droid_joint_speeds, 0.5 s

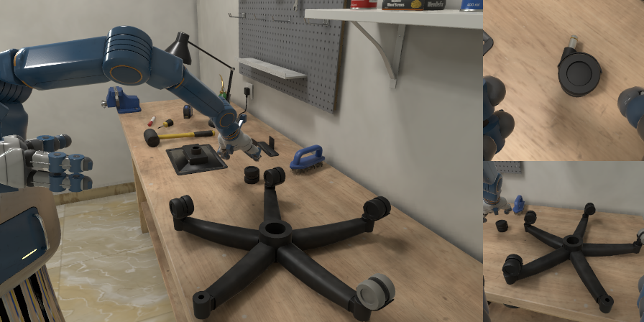R joints -4 29 -9 142 119 63 -88, 419 -1 1224, 53 83 -17, 84 -54 -5, 115, tips 0 -72 116, 15 70 117, -15 70 117. L joints 4 74 -68 79 36 18 127, 454 624 996, 2 61 -79, 100 -4 0, 78, tips 0 51 116, 15 -49 117, -15 -49 117. Torso joints 355. Camera 883 -386 1447, -36 84 -40, 92 39 -1

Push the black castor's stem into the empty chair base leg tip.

[0.00, 0.00, 0.00, 0.00, 0.00, 0.00, 0.00, 0.00, 0.000, 0.000, 0.000, 0.000, 0.000, 0.000, 0.000, 0.000, 0.000, 0.47, -0.35, 0.73, -0.01, -0.32, -0.58, -0.75, 0.32, 0.000, 0.000, 0.000, 0.000, 0.000, 0.000, 0.000, 0.000, 0.000, 0.000]
